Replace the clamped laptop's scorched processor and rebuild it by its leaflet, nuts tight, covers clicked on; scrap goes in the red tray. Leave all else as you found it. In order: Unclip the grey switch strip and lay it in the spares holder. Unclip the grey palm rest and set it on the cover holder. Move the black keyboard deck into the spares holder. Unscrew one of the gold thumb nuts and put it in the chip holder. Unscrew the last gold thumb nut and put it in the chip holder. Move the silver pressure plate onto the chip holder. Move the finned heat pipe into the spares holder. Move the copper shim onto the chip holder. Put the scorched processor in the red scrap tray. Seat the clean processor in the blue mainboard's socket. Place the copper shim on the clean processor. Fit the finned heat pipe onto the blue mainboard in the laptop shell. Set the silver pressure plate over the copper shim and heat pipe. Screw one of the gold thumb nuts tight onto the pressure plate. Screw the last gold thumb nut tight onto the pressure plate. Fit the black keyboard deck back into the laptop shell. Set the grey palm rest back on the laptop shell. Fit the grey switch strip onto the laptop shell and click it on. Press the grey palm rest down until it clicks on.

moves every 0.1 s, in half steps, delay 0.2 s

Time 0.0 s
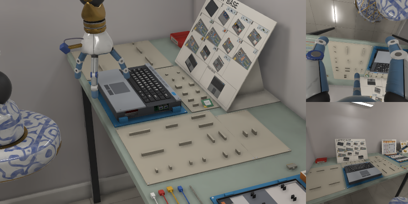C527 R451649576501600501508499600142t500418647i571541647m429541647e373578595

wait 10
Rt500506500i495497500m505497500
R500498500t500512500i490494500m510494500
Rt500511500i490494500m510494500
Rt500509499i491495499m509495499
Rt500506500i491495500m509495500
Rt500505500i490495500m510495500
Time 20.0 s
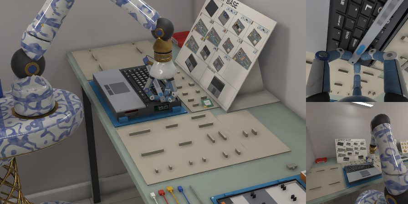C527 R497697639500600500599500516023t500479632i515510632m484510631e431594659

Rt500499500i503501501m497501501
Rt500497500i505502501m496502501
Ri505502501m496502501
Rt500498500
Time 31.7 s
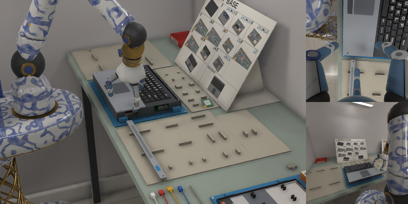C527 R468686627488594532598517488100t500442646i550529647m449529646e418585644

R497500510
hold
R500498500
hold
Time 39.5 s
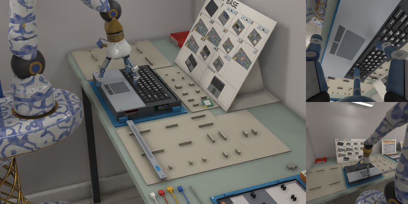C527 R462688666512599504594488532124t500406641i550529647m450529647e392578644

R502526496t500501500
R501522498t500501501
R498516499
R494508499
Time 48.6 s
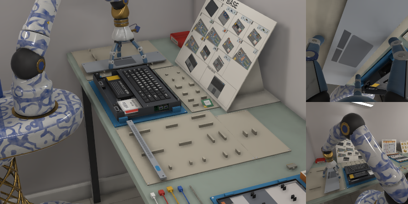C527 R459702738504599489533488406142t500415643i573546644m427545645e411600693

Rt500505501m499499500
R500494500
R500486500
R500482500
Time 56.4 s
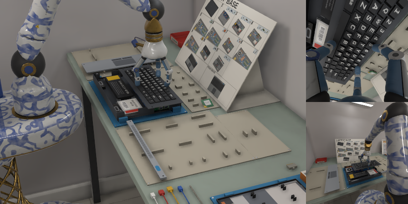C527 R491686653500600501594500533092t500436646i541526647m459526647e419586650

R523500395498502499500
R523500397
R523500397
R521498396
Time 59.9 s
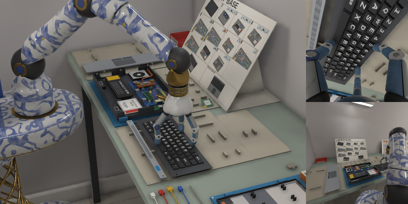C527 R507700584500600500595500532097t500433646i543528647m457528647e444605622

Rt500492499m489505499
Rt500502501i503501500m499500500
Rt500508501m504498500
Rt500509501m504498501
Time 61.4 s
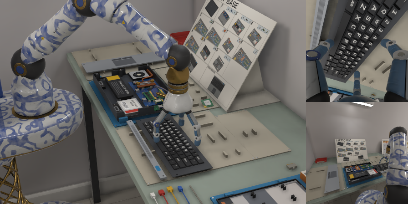C527 R507698584500600500595500532124t500431647i561535646m439535647e443605622

hold
hold
R496486512500510500500t500503500i497498500m502499500
R491476527500524500500t500508500i492496500m506496500
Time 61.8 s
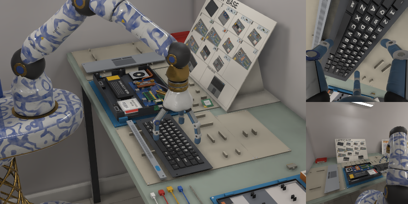C527 R507697584500600500595500532125t500430646i561535646m439535647e443604622

R481480555500548500500t500511500i489494500m510494500e482470549
R472492582500570500500t500509500i489494500m510494500
R467496597499582502500t500506500i489494500m510495500
R464498598499586502500t500504500i489494500m510494500
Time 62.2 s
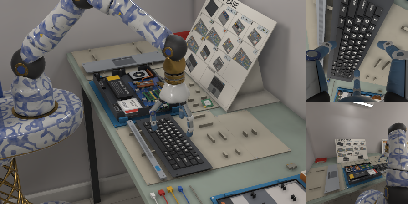C527 R505693590500600500599500514110t500437647i554532646m444532647e440600627

R465500597499586502500t500505500i490494499m510494500
R464498598500586500500t500507500i490494495m510494498
R466498599500586500500t500508500i490494491m510494493
R466498599500588500500t500508500i489493488m510494489
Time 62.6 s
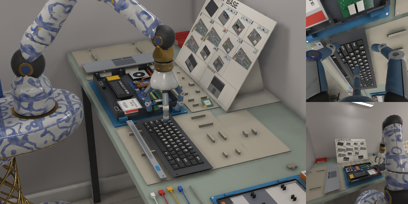C527 R496693614500600500584499446083t500446647i540523646m458524647e433593642

R466500599499588502500t500511495i496497494m510495488
R464498598499586502500t500512491i497498495m504498494
R467498597500586500500t500511489i498499498m503499497
R467498597501586498500t500510494i496498498m503498498
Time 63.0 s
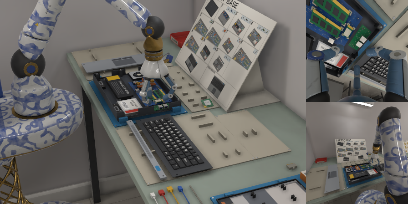C527 R489693635500600499534499406056t500458644i529516635m472516635e424588653

R467498597501588498500t500511499i488493494m512493493
R464500598500588500500t500498501i500500499m500500499
R465500597500584500500t500498496i503502501m497502501
R468500591501580498500t500498496
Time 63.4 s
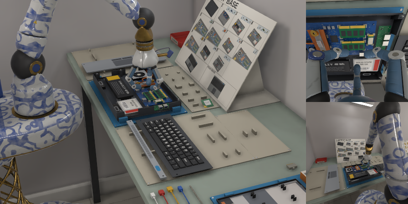C527 R481693656501600499470500405036t500472637i521512630m479512630e415586662

R473500576503568499500
R480502557502552501500
R491504531502530501500
R496506512
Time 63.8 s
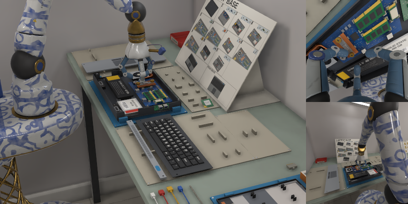C527 R475693674501600500425500434045t500469633i526515633m474516632e409585668

R499504502500502500500
R500502500
hold
hold
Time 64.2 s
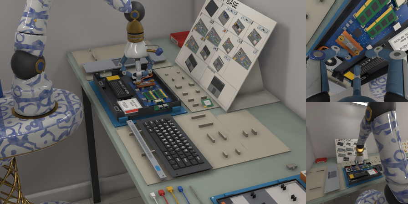C527 R474694677500600500419500441045t500469633i526515633m474516632e408586671

hold
hold
R501512498t500503500i496497500m504497501
R501524498
R498526499t500504500i496497500m504497500
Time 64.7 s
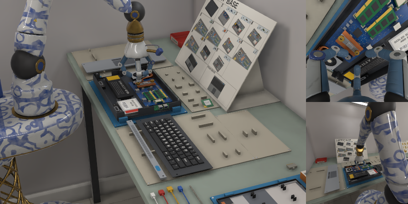C527 R474695677500600500419500441045t500469633i526515633m474516632e408586671

R498522499t500505500i496498500m505497500
Rt500505500i495498500m505497500
R500504500t500504500i495498500m505497500
Rt500503500i496498500m505497500
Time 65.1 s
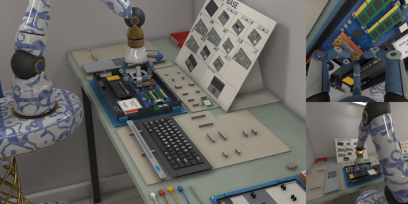C527 R474700677500600500419500441033t500475632i521512633m479512633e410588673

Rt500503500i496497500m505497500
Rt500503501i496497500m505497500
Rt500503501i496497500m505497500
Rt500504501i495498500m505497500
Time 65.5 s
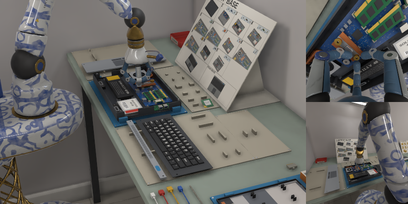C527 R474700677500600500419500441021t500479632i516509633m485508633e410588673

Rt500504500i495498500m505497499
R500500500500496500500t500504500i495498500m500500499
R502500501500492500500t500505500i495497500
R502500501500478500500t500505500i500500499
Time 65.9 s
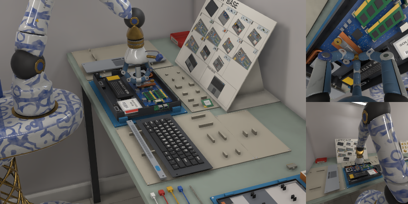C527 R474700677500600500419500441011t500484633i511506633m489506633e410588673

R500500500501456503500t500500499i499498498m502499499
R500502500501426503500t500502497i495495495m506497496
R500502500500400500500m506497497
R499502502500388500500i495496497
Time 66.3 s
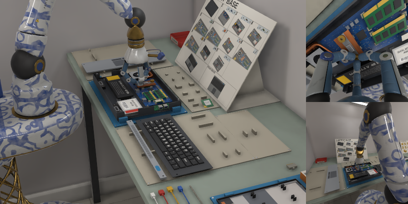C527 R474700677500600500437500423009t500487633i509507633m489506632e411587672

R499502502501386503500t500503498i494495497
R499502502501386503500t500504498i493495496m506497496
R497502501502386501500m507497496
R497502501502386501500t500505497i492494495m508497495
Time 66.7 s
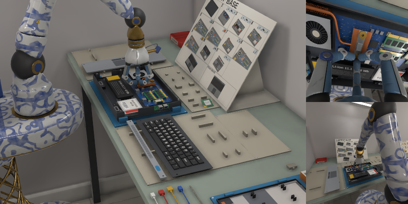C527 R474700677500600500514500401009t500486632i510506632m489506632e413586667

R497502501499386502500i491494494m509496494
R497502501499384502500t500506496i490493493
R497502501501384503500m510495493
R497502501501386503500
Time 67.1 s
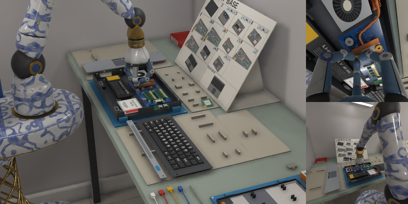C527 R474700677501600500584499445009t500487632i510506633m489506632e414586663

R496502498502386501500t500507495i489492492m512494492
R496502498502386501500t500508495i488492491m512494491
R496502498499386502500
R498502499499386502500t500509494i487491490m514493490
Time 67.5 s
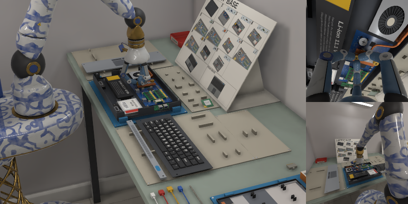C527 R474700677501600500596499528009t500487632i510506633m489506632e415585659

R498502499500386500500
R498502499502386501500
R499502497499386502500
R499502497500386500500e505502494
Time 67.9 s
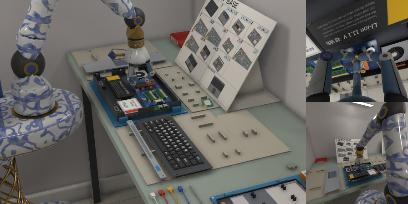C527 R474700677501600500542500591009t500487632i510506633m489506633e416585656

R501502498500386500500
R500502500500386500500
R500502500500386500500
R501502498502386501500
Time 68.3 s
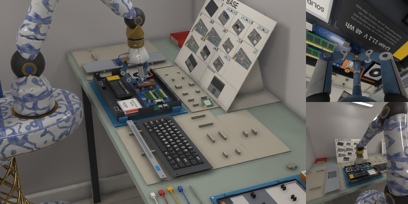C527 R474700677500600500460500591009t500487632i510506633m490506633e417585653

R502502501502386501500
R502502501500386500500
R502502501501392498500
R502502501501432498500
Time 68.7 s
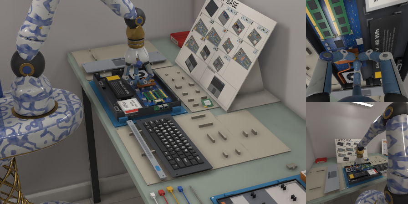C527 R474700677500600500404500530009t500487632i510506633m490506633e419585650

R502502501500476500500
hold
Rm514493489
Rt500507495i489493493m511494492
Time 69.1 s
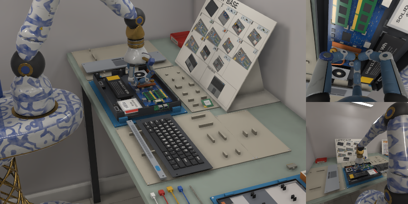C527 R474700677500600500401500488009t500487632i510506633m490506633e419585648

Rt500502499i496498498m504498498
R502500501500506500500t500499500i501500500m499500500
R502500501500518500500t500498500i501501500m499501500
R502500501500536500500t500497500i502501500m498501500
R500500500500570500500t500497500i503501500m497501500
R500500500500600500500t500497500i504502500m496502500
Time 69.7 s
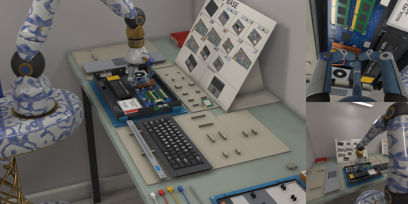C527 R474699677500600500400500491009t500486632i511506633m490506633e419585648

R500500500500612500500i504502500m496502500
R500500500500614500500i502502500
R500500500498616499500
R500500500497616501500
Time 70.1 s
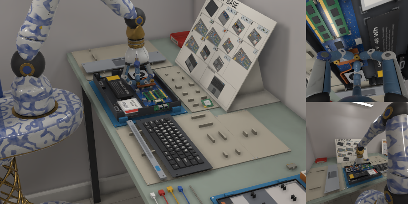C527 R474700677500600500417500556018t500482632i515508633m486508633e418585650

R500500500499616502500
R501500498500616500500
R500500500498616499500
R498500499498614499500
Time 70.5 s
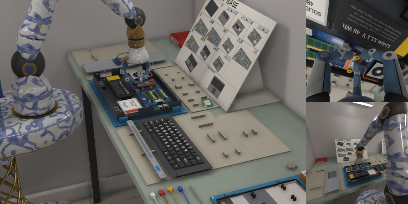C527 R474700677500600500489500599020t500482632i515509633m484509633e417585653

R500500500500614500500
R500500500500616500500
R500500500500616500500
R500500500498614499500
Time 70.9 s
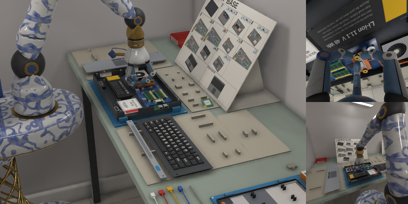C527 R474699677500600500568500573020t500482632i515509633m484509633e416585656

R500500500498614499500
R500500500498616499500
R500500500501616498500
R501500498501614498500
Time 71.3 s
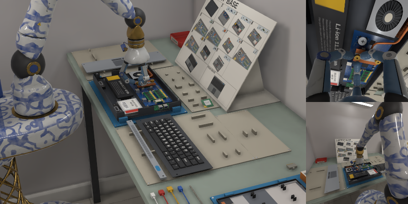C527 R474700677500600500600500496020t500482632i515509633m484509633e415585660

R501500498498616499500
R500500500498616499500
R498500499499614497500
R498500499501614498500
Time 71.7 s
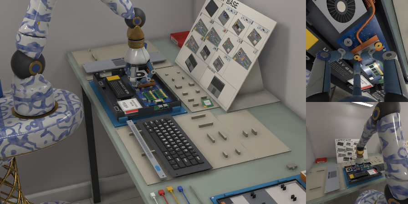C527 R474700677500600500570500428020t500482632i515509633m484509633e414586663

R500500500500616500500
R502498501498616499500
R500498500498616499500
R500500500499608497500
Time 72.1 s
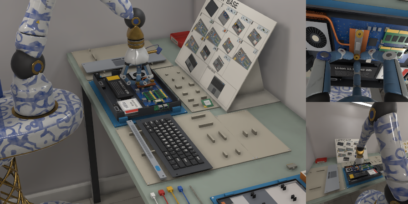C527 R474700677500600500480500402020t500482632i515509633m484509633e413586667

R500500500498566499500
R500500500500524500500
hold
hold
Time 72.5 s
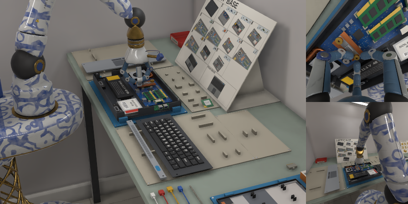C527 R474700677500600500420500440020t500482632i515509633m484509633e411587671

R500500500500498500500t500503500i497498500m503498500
Rt500505500i496497500m505497500
R500500500500496500500t500505500i495497500
R500500500500490500500t500504500i495497499m505497499
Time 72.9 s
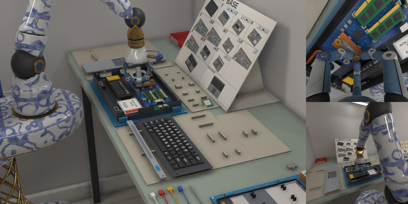C527 R474700677500600500419500441019t500483632i515509633m485509633e411587671

R500500500500476500500t500499500i495497499m501500499
R500500500500458500500t500501499i498499498m503498498
R500500500500426500500t500503498i496497496m506497496
R500500500499400502500
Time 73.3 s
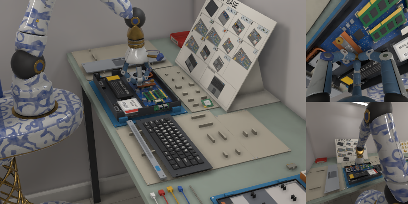C527 R474700677500600500425500434010t500487633i510506633m488507633e411587671

R500502500501388503500i496496497
R500502500501386503500
R500502500502386501500
R499502502502386501500
